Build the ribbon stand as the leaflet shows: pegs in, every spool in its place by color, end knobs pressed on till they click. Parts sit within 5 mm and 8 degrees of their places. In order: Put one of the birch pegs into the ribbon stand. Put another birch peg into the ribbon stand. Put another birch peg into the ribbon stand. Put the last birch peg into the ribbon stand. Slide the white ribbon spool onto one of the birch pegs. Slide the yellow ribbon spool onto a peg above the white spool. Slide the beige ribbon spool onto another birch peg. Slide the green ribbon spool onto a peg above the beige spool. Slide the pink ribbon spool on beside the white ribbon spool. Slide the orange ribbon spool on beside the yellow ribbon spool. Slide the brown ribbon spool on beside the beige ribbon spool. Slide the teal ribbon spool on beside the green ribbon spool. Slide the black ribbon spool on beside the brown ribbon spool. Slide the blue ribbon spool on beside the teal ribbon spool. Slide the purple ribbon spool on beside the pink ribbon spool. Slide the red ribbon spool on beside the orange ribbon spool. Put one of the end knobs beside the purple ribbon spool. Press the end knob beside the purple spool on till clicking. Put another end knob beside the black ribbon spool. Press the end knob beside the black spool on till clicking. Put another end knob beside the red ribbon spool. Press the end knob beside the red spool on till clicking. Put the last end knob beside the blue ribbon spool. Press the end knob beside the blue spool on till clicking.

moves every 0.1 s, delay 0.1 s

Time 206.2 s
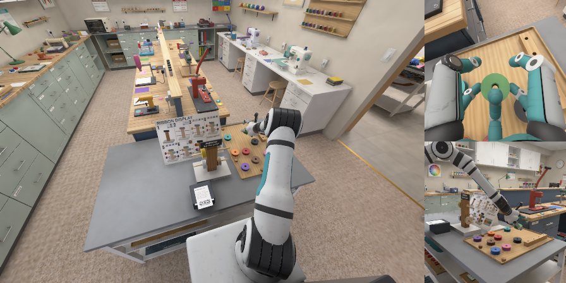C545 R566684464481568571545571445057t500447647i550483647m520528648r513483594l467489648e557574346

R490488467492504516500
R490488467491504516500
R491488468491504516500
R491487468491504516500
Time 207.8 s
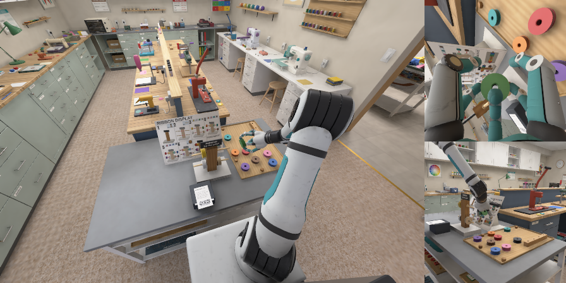C545 R549661411436563544472534410057t500447647i550483647m520528648r513483594l467489648e559547320

R492485471489503514500
R492485474490503512500
R494489480493502509500
R496493487495501506500
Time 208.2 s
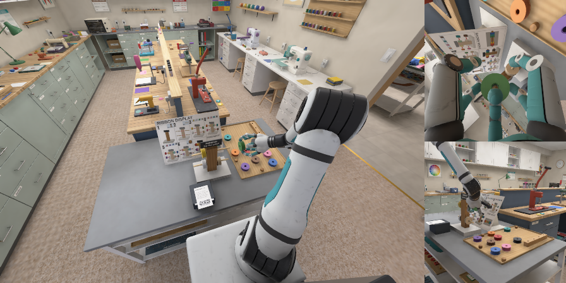C545 R544655398426555538462512408057t500447647i550483647m520528648r513483594l467489648e558544314

R498496493497500503500
hold
R500498498500500501500
hold
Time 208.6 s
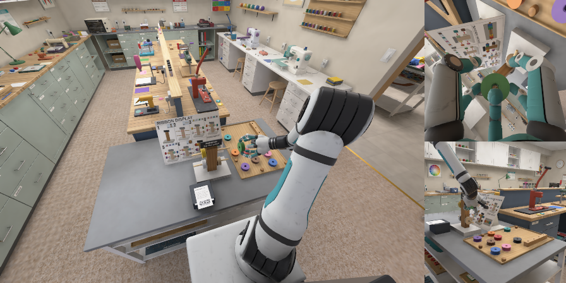C545 R543652393422552536460503408057t500447647i550483647m520528648r513483594l467489648e558543312

hold
hold
hold
R497506505500499500500
R493513512
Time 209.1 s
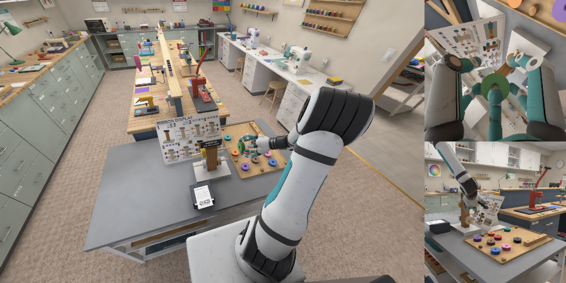C545 R543652393422551536460503409057t500447647i550483647m520528648r513483594l467489648e558543312

R487518518499499501500
R484519520
R483514513
R484506503
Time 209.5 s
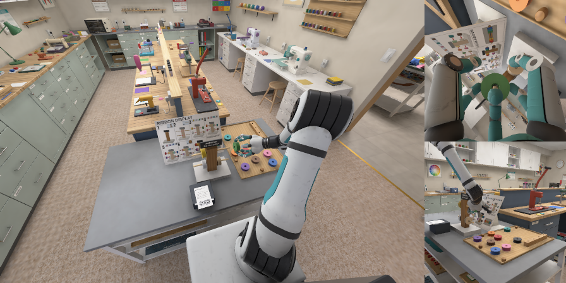C545 R537660401421551534461501408057t500447647i550483647m520528648r513483594l467489648e559548321

R487501497
R489499496
R488498496
R486498495
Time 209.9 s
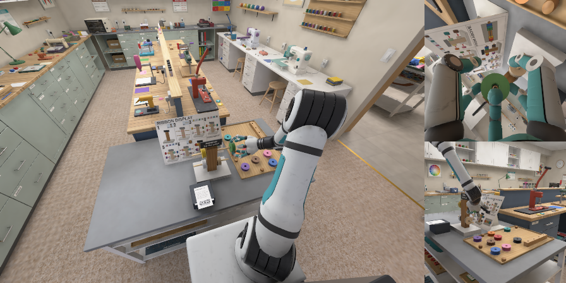C545 R531661401421551534461502408057t500447647i550483647m520528648r513483594l467489648e557548322

R479499492
R472498490
R470498490
R471498491
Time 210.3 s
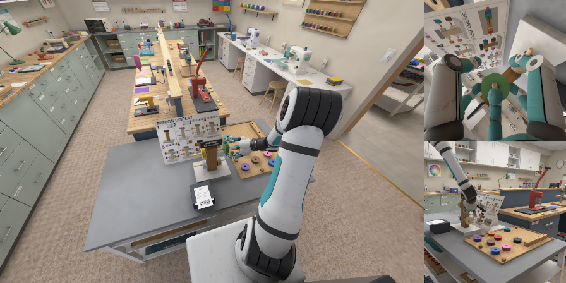C545 R521661398421551534461502408057t500447647i550483647m520528648r513483594l467489648e552546320

R478499492
R487499494
R494499497
hold
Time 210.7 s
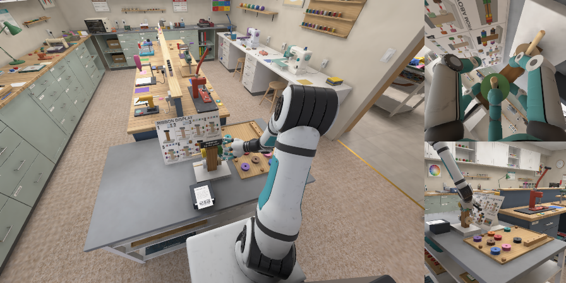C545 R513660395421551534461502408057t500447647i550483647m520528648r513483594l467489648e548544319

R499499499
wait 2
Rm502503500l496499500
R500499499
hold
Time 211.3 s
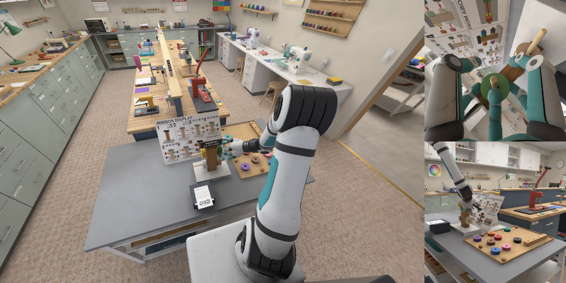C545 R512660395421551534461502408057t500447647i550483647m521529648r513483594l466488648e548544319

Rm502503500l497499500
hold
Rm501502499l498500499
Rl499500499
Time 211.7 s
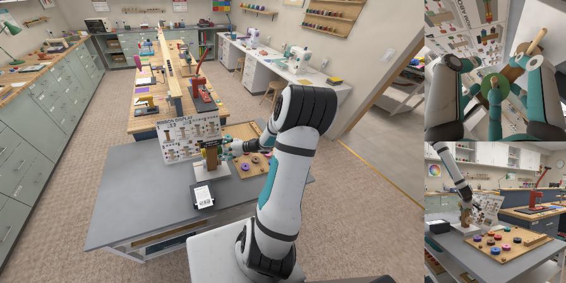C545 R512660395421551534461502408060t500447647i550483647m523532648r513483594l462488648e548544319

hold
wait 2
R508495496
R516492494
R521492495501499499500
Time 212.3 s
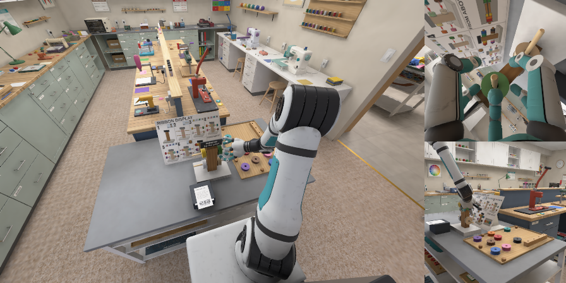C545 R515659394421551534461502408060t500447647i550483647m524533647r513483594l462488647e548543318

R524494498503498498500
R528497504507496496500
R531501507510494493500
R532504509512493491500
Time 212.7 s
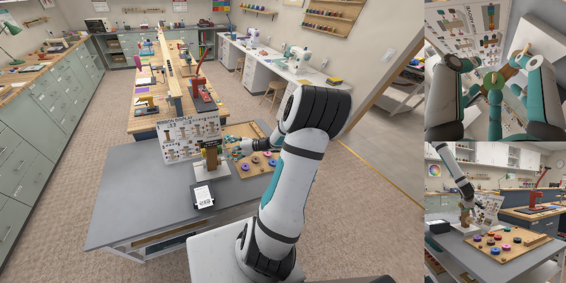C545 R526658395422552535465510407060t500447647i550483647m524533647r513483594l462488647e552543316

R531506510513492491500
R529507510513492491500
R527508510513492491500
R526508509513491491500
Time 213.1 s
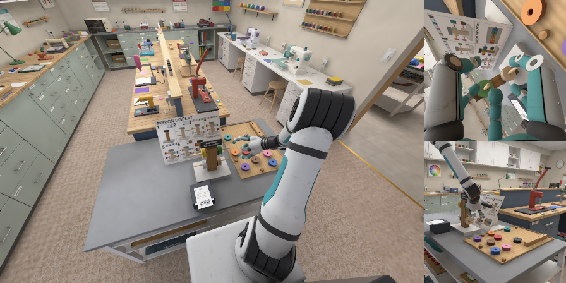C545 R539661400425556536480532408060t500447647i550483647m524533647r513483594l462488647e557546319

R525509509513491490500
R524510509513492490500
R524510508513492491500
R524510508513491491500
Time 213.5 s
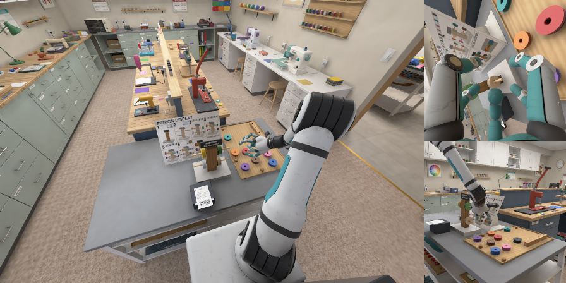C545 R550665404428559537498552414060t500447647i550483647m524533647r513483594l462488647e562550322

R524510508513491490500
R524510507513491490500
R524510507513492491500
R524510508512492491500
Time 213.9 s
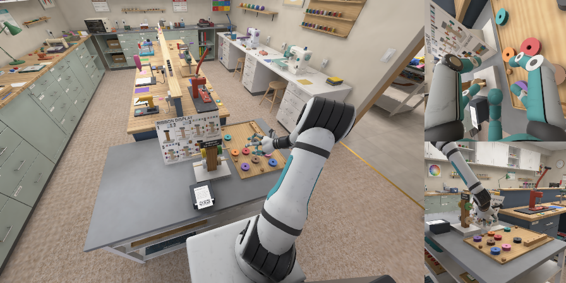C545 R561670408432561539518566427060t500447647i550483647m524533647r513483594l462488647e568555325

R524510508512491490500
R523510507513491490500
R523510507513491490500
R524510507512491490500
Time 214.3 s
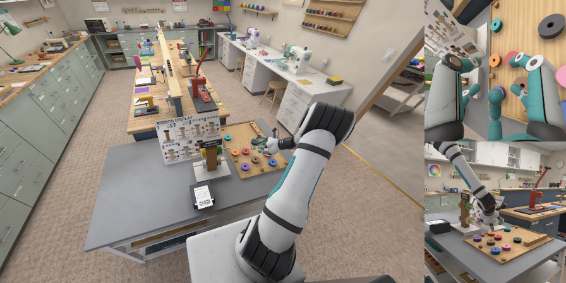C545 R570675411435563542535574442060t500447647i550483647m524533647r513483594l462488647e573560328

R524510507512491490500
R524510506513491490500
R524510506513492491500
R523509507512492491500
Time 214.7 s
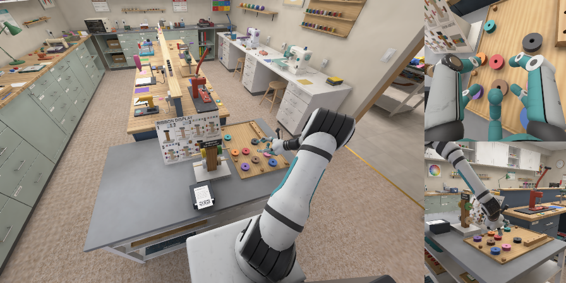C545 R583680415438564545555576466060t500447647i550483647m524533647r513483594l462488647e578566330

R523510507512491490500
R523510506513491489500
R522510506513492490500
R521510505512492491500
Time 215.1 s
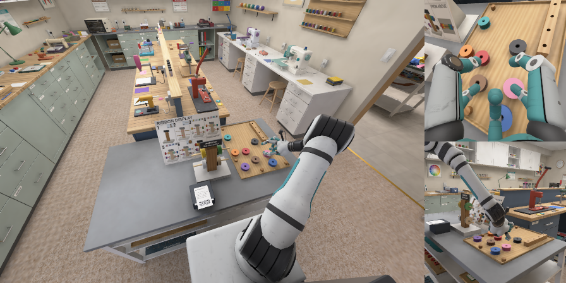C545 R593685419442565549569571488060t500447647i550483647m524533647r513483594l462488647e583573331

R519510504510493491500
R514506503508495493500
R509503501505497495500
R504502500503498497500
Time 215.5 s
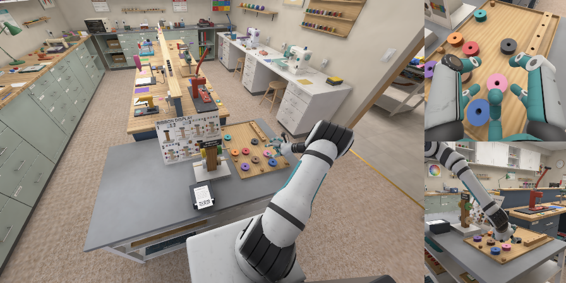C545 R600689421444564552577564505060t500447647i550483647m524533647r513483594l462488647e587579332

R501500500
R500499499
R500499499
hold
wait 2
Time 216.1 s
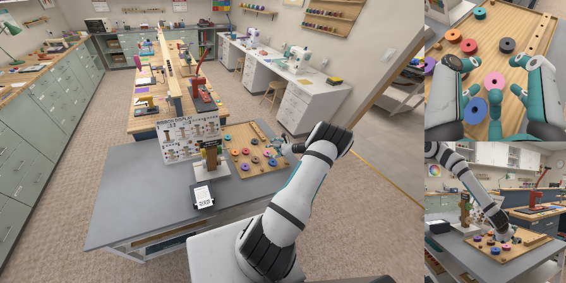C545 R601690421444564553578562507060t500447647i550483647m524533647r513483594l462488647e588580332

hold
hold
R499498499
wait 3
R493503503500503500500
R487509508500505500500
R488517507501505499500
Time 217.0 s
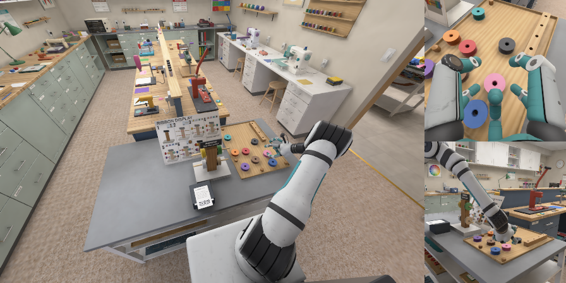C545 R599691423446564554578562504060t500447647i550483647m524533647r513483594l462488647e587579333

R492523504501503499500
R496521501
R499514500
R500506499
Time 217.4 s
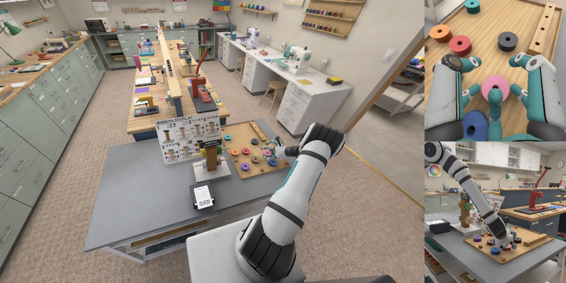C545 R597699425448564556579562502060t500447647i550483647m524533647r513483594l462488647e586584336

R500501499
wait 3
Rm498497501l503501501
hold
Rl503501501
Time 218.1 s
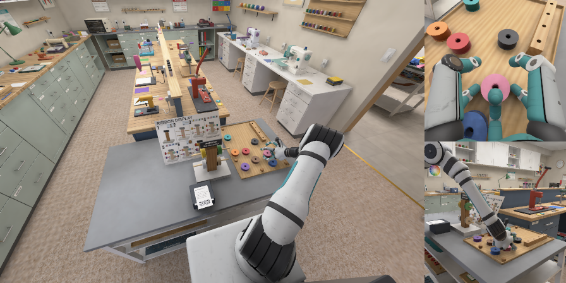C545 R597702425448564557579562502060t500447647i550483647m523532647r513483594l462488647e587585336

Rm497496500l505501500
Rm497496499l505502499
Rm497495499l506502499
Rm496495498l506503498
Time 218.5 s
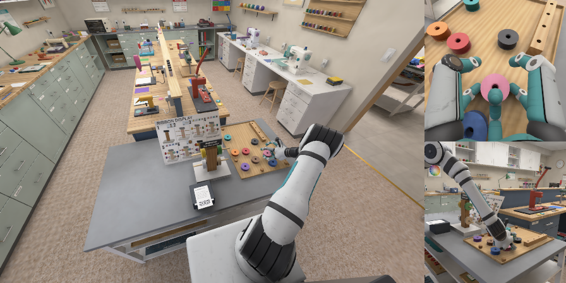C545 R597702425448564557579562502057t500447647i550483647m521529648r513483594l466489648e587585336

Rl506503498
Rm495496498l506503498
Rm494496498l506504498
Rm493497498
hold
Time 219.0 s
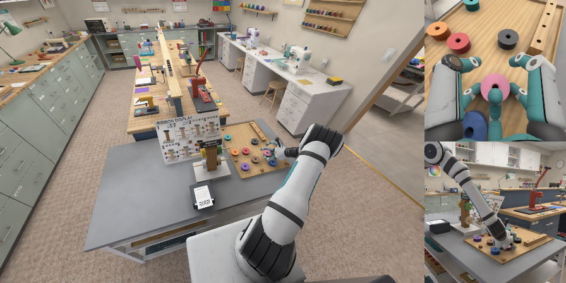C545 R597702425448564557579562502057t500447647i550483647m521528648r513483594l467489648e587585336

R499498499
R499491499
R500483499
R500480498
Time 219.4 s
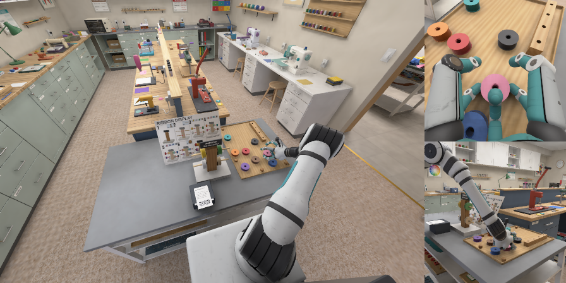C545 R597701425448564557579562502057t500447647i550483647m520529648r513483594l467489648e586584336

R499483498
R499489499
hold
R500498499
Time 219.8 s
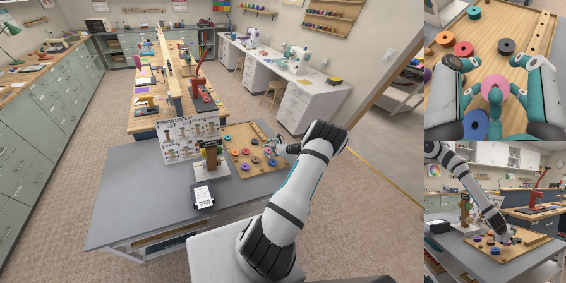C545 R597694425448564557579562502057t500447647i550483647m520529648r513483594l467489648e585580334

hold
hold
hold
R496489499499500499500
R492479500498499498500
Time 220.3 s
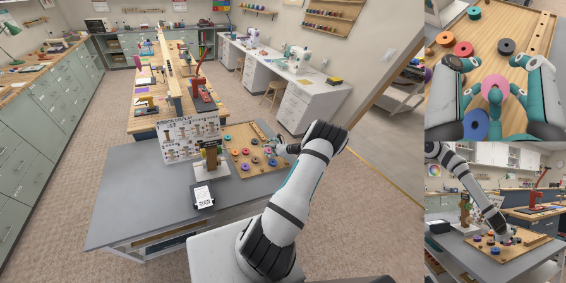C545 R597694425448564557579562502057t500447647i550483647m520529648r513483594l467489648e585579334

R482469500496496495500
R473463499493494493500
R466459498492494491500
R462459497491493489500
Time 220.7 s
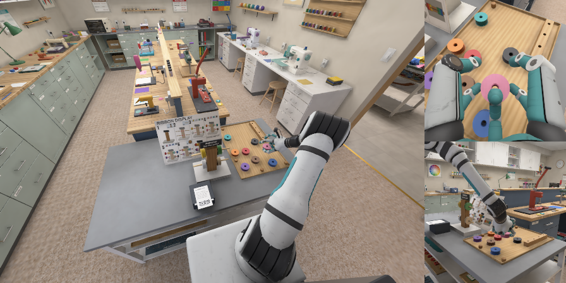C545 R590682425450571550583556502057t500447647i550483647m520529648r513483594l467489648e577568332

R460459496491493488500
R460459494492494488500
R459460492493494489500
R458462490493493489500
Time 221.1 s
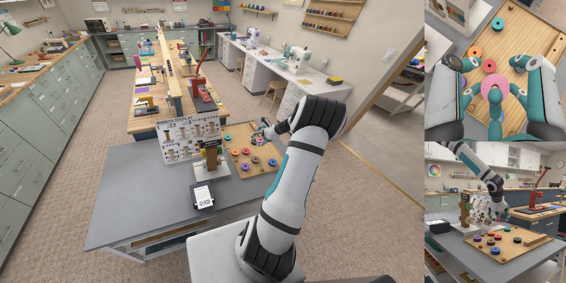C545 R574665423460584536591541504057t500447647i550483647m520529648r513483594l467489648e562553325

R458464489494494488500
R458464488495494488500
R457464486495495488500
R457465484495495488500
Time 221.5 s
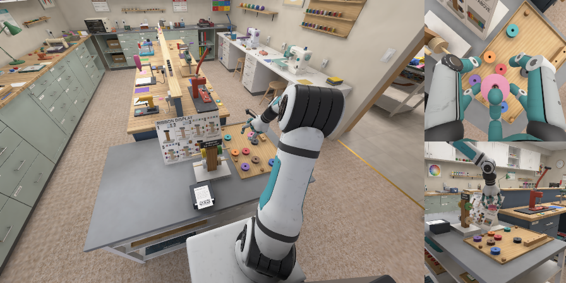C545 R556649418473593525596525510057t500447647i550483647m520529648r513483594l467489648e548542316

R458467482496495488500
R458468481496495488500
R457470479497495488500
R457472478498495487500
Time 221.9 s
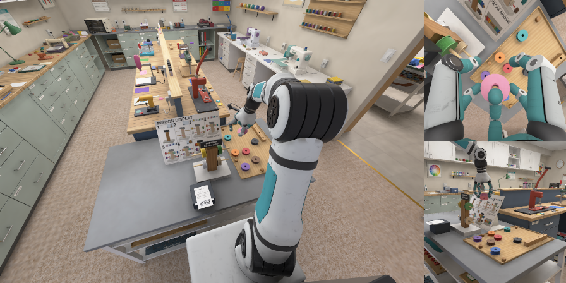C545 R537635411490598518599507516057t500447647i550483647m520529648r513483594l467489648e538536305

R457474476498496487500
R456477474498496487500
R455483472499495488500
R454489470500495488500
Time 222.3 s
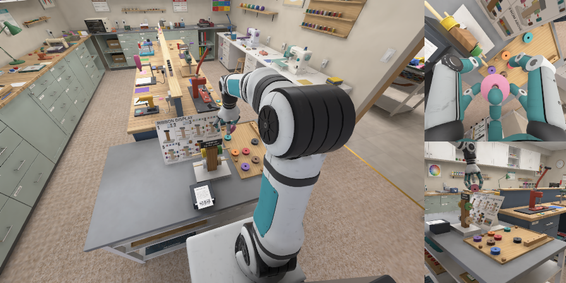C545 R519623401509598515597488522057t500447647i550483647m520529648r513483594l467489648e531533295

R454496469500495488500
R455501469500495488500
R455507469501495488500
R456511470502495488500
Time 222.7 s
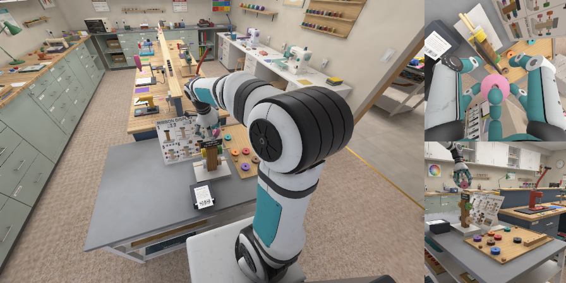C545 R498621388527595517591469529057t500447647i550483647m520529648r513483594l467489648e527532290

R457518472503494489500
R459525475503494489500
R462532479504493489500
R465538485505493490500
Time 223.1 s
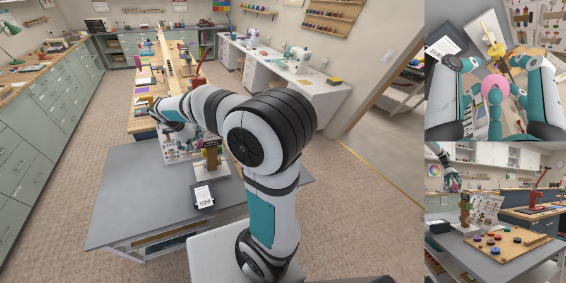C545 R481627377540589523582454534057t500447647i550483647m520529648r513483594l467489648e517534292

R469543489506492491500
R472546493506492491500
R478549496506492491500
R482551500507492492500
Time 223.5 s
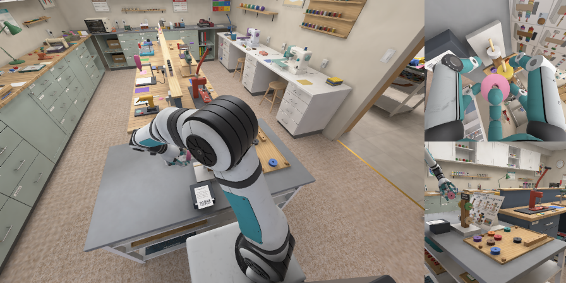C545 R465647371552577537567437539057t500447647i550483647m520529648r513483594l467489648e501541299

R487549503507492493500
R492543505506493494500
R496531504504494496500
R499520503502496498500
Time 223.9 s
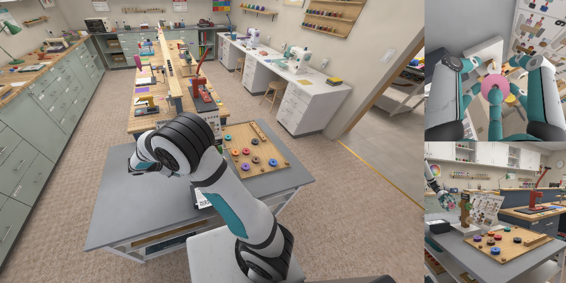C545 R459668373556566550554425539057t500447647i550483647m520529648r513483594l467489648e485554304

R500510501501498499500
R501504500501499499500
R501501500
hold
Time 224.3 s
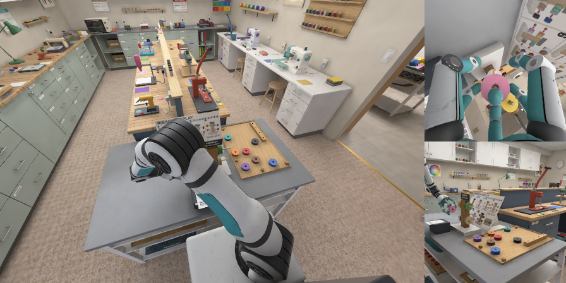C545 R458675374556564553551423539057t500447647i550483647m520529648r513483594l467489648e481558306

hold
R501499499
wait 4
R503499500
hold
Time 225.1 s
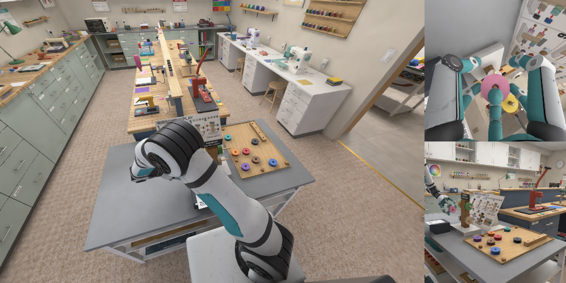C545 R458675374556563554550423539057t500447647i550483647m520529648r513483594l467489648e481558306

hold
hold
R501509504499499499500
R502519510498499498500
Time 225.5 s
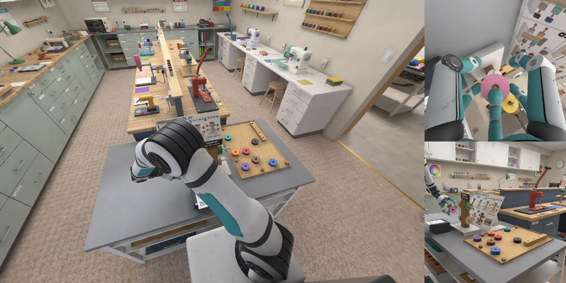C545 R458675375556564554550423539057t500447647i550483647m520529648r513483594l467489648e481558306

R506526516497499497500
R510527518496499497500
R513518513497499498500
R515507508
